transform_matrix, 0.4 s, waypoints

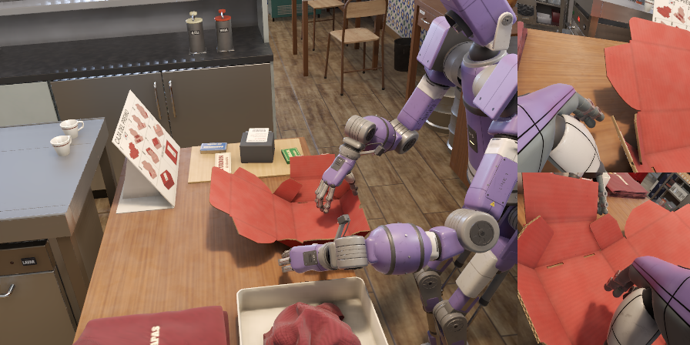R 418 -14 897, -10 -4 -99, 89 45 -11, 96, tips 15 -12 123, 21 106 124, 4 106 125, -13 107 121. L 562 198 880, -13 -71 -69, -99 9 9, 94, tips 15 8 124, 21 -102 125, 4 -101 126, -12 -101 122. Base. Camera 733 1216 1764, -5 -86 -52, -99 10 -6
right matrix: -0.448 0.888 -0.101 0.418 0.894 0.447 -0.038 -0.014 0.011 -0.107 -0.994 0.897; gripper: 0.096; thumb: 0.015 -0.012 0.123; index: 0.021 0.106 0.124; middle: 0.004 0.106 0.125; ring: -0.013 0.107 0.121
left matrix: -0.002 -0.992 -0.129 0.562 -0.695 0.094 -0.713 0.198 0.719 0.088 -0.689 0.880; gripper: 0.094; thumb: 0.015 0.008 0.124; index: 0.021 -0.102 0.125; middle: 0.004 -0.101 0.126; ring: -0.012 -0.101 0.122
base: 0.000 0.000 0.000

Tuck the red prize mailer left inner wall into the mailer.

right matrix: -0.222 0.939 -0.262 0.383 0.975 0.215 -0.057 0.000 0.003 -0.268 -0.963 0.878; middle: 0.004 0.107 0.125
left matrix: 0.009 -0.992 -0.129 0.569 -0.692 0.087 -0.717 0.195 0.722 0.096 -0.685 0.876; gripper: 0.096; thumb: 0.015 0.013 0.123; index: 0.021 -0.105 0.125; middle: 0.004 -0.106 0.125; ring: -0.012 -0.107 0.122
